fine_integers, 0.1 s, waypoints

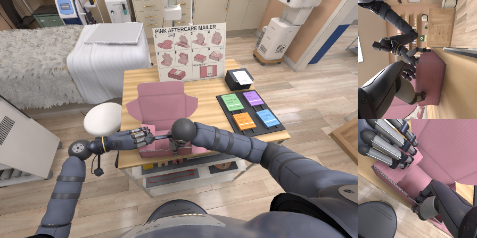R 370 -27 906, -32 2 -95, 94 10 -31, 0, tips 15 32 123, 20 45 124, 4 44 122, -12 43 120, -27 49 109. L 437 96 945, 63 -57 -52, 43 82 -38, 48, tips 15 -16 124, 23 -80 125, 4 -77 126, -12 -78 122, -27 -80 109. Base. Head -8 54. Camera 118 -13 1482, 58 -8 -81, -14 -99 0
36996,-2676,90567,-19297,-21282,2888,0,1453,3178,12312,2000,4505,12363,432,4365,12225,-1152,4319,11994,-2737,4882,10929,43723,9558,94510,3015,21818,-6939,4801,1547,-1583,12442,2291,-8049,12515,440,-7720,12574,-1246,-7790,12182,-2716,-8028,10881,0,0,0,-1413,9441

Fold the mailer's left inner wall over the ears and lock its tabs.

37031,-2506,90132,-19200,-21364,3029,0,1195,5959,11144,1942,3395,11861,529,3500,11690,-1151,4316,11995,-2704,4948,10923,44429,10265,94110,3077,21950,-6374,3079,1549,-2178,12343,2194,-7336,12462,440,-7470,12475,-1246,-7390,12182,-2716,-7628,10881,-2,3,5,-1408,9438
